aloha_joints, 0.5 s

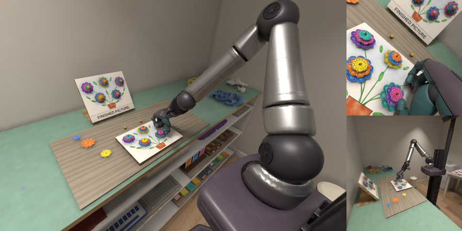R joints 31 46 42 118 -133 17 103, 522 78 55, 0 0 -100, 95 32 0, 20, tips 16 22 107, 17 70 107, 7 44 63, -10 43 56, -22 41 52. Torso joints 742. Base. Camera -3 366 542, 69 -47 -56, -51 -86 9
[0.534, 0.797, 0.726, 2.063, -2.318, 0.302, 1.801, 0.21, 0.016, 0.022, 0.107, 0.017, 0.070, 0.107, 0.007, 0.044, 0.063, -0.010, 0.043, 0.056, -0.022, 0.041, 0.052, 0.742, 0.000, 0.000, 0.000]

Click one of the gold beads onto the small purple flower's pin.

[0.233, 0.823, 0.268, 1.674, -2.226, -0.174, 1.696, 0.22, 0.016, 0.022, 0.107, 0.017, 0.072, 0.108, 0.007, 0.044, 0.074, -0.010, 0.041, 0.063, -0.021, 0.039, 0.059, 0.743, 0.000, 0.000, 0.000]
